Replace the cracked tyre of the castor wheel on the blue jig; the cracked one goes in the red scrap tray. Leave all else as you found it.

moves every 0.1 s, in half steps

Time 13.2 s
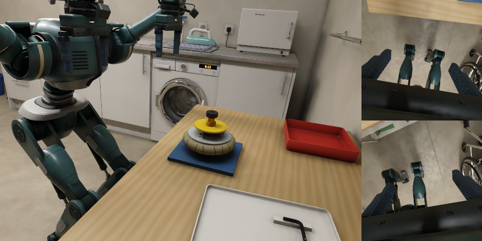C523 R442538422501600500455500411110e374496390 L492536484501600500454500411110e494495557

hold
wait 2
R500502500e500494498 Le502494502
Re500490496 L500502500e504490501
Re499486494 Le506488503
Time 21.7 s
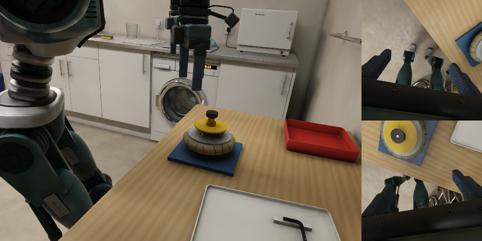C523 R509538401501600501522501402110e490466330 L500536481500600501529501404110e457467540

R528504495504546501500e502532488
R533504490504558501500e500538484
R536506483506568501500e496544482
R541508473506578501500e489546475
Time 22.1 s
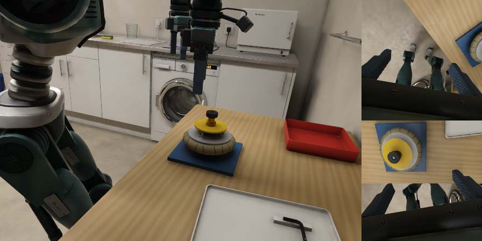C523 R515539400501600504487504401110e490474326 L500536481500600501529501404110e457467540

R544510462504586503500e487548475
R544514452503592506500e483544476
R541516442501592506500e479540476
R536514435499592504500e477540477
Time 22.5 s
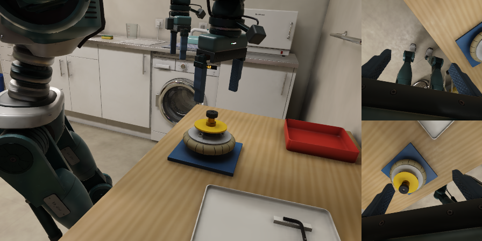C523 R525542389501600507422505437110e486484321 L500536481500600501529501404110e457467540

R531514428497590504500e473534475
R525514426495584505500e473526477
R520512431494574503500e475520481
R514510438494564503500e480514484
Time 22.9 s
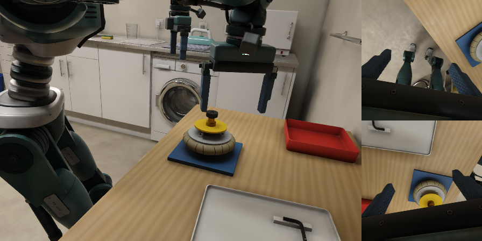C523 R531545373501600503400501496110e480490316 L500536481500600501529501404110e457467540

R510508448494550503500e484510488
R505506463496536500500e489506491
R503502477496520500500e493502495
R501500492498506500500e498500496
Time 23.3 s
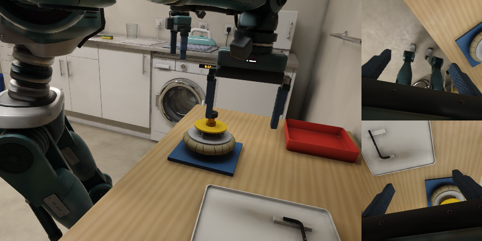C523 R533546364500600500403500525110e477491314 L500536481500600501529501404110e457467540

R500500500e500500500
Re500500502
R500500500500500500500
R502502500500500500460
R513508488500500500460
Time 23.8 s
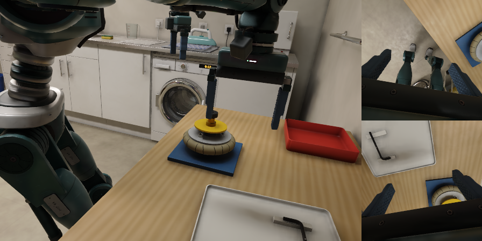C523 R533546364500600500403500525110e477491314 L500536481500600501529501404110e457467540

R527518474500500500460
R547532458500500500460
R562542444500500500460
R569546437500500500460
